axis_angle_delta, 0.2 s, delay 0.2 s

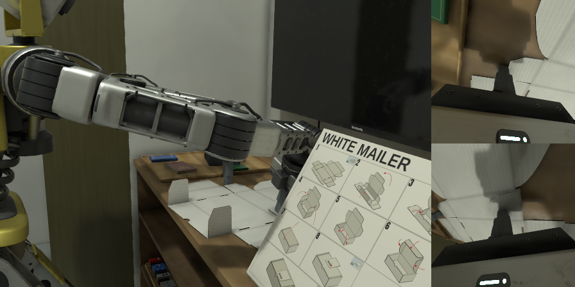R 572 -172 20, 1 37 -93, -1 -93 -37, 0. L 576 87 15, 0 1 -100, -1 -100 -1, 0. Base. Camera -70 -965 414, 49 85 -22, 87 -50 1

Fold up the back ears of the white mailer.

right position: -0.1 0.1 -0.8; rotation: -0.15 0.99 0.04 0.3
left position: 0.0 -2.0 3.0; rotation: -0.91 0.09 -0.40 0.8
base: 0.0 0.0 0.0
